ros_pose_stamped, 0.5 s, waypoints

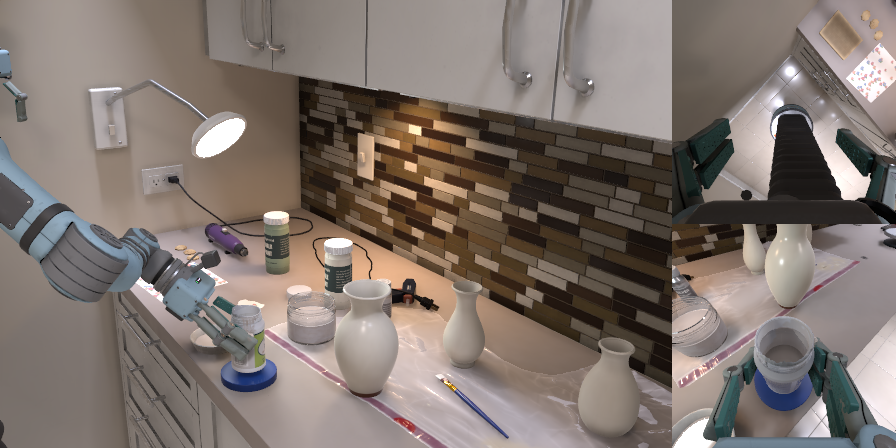R 231 -583 80, 6 -78 -62, -100 -9 1, 58. L 538 84 367, 0 0 -100, 0 -100 0, 120. Camera -746 -947 617, 93 20 -31, 21 -98 0
right_pose: {position: {x: 0.2306, y: -0.5829, z: 0.0796}, orientation: {x: 0.664, y: -0.607, z: 0.321, w: 0.298}}
right_gripper: {position: 0.0577}
left_pose: {position: {x: 0.5380, y: 0.0845, z: 0.3668}, orientation: {x: -1.000, y: 0.000, z: 0.002, w: 0.001}}
left_gripper: {position: 0.1200}

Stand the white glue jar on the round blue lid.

right_pose: {position: {x: 0.2306, y: -0.5820, z: 0.0714}, orientation: {x: 0.662, y: -0.606, z: 0.324, w: 0.300}}
right_gripper: {position: 0.0794}
left_pose: {position: {x: 0.5379, y: 0.0847, z: 0.3668}, orientation: {x: -1.000, y: 0.000, z: 0.002, w: 0.000}}
